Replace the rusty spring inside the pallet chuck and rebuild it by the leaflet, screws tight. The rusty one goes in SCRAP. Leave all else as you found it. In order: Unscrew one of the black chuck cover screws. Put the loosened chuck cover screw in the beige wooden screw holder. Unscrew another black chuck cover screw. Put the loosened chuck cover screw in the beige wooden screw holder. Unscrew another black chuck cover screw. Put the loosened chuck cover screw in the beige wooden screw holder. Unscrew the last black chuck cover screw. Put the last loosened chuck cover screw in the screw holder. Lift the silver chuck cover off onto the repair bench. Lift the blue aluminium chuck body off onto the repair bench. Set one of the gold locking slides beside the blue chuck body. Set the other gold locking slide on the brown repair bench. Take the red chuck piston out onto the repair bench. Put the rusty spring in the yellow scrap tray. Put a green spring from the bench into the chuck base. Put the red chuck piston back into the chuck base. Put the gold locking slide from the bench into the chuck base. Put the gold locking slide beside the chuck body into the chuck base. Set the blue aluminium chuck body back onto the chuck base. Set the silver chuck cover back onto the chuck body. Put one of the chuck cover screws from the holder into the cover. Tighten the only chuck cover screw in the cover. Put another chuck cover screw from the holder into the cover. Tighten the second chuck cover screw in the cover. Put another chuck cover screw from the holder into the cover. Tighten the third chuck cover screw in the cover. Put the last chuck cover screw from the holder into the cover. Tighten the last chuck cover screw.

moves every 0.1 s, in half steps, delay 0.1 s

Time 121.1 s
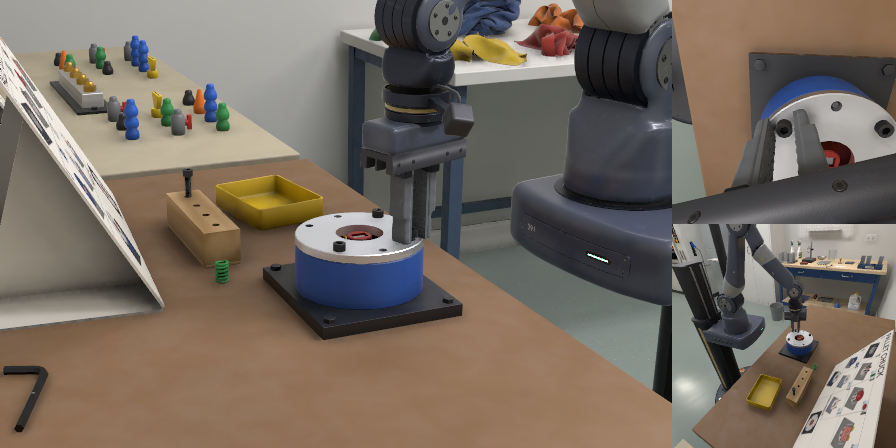C519 R522597524500600500419500442019e564473557

R502500501498610499500
R499500502498608499500
R499498502501610498500
R500498500501610498500
R500500500500608500500
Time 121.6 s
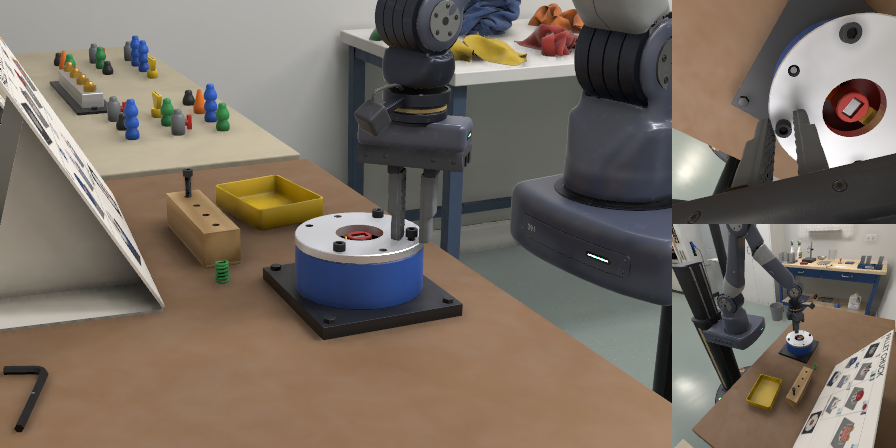C519 R522597524500600500409500541019e564473557

R501500503498608499500
R501500503498610499500
R499498502500610500500
R500500500500610500500
R502500501498608499500
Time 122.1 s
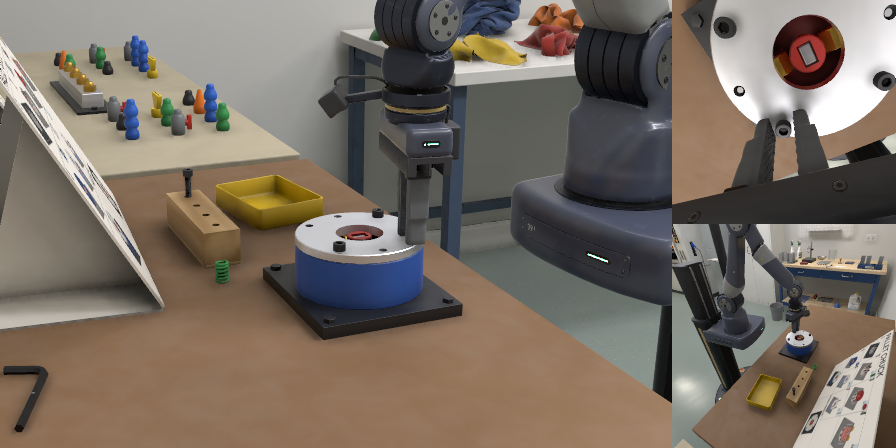C519 R522597524500600500489500599019e564473557

R501500503498608499500
R499498502500608500500
R499498502500608500500
R500500500500608500500
R502500501498608499500
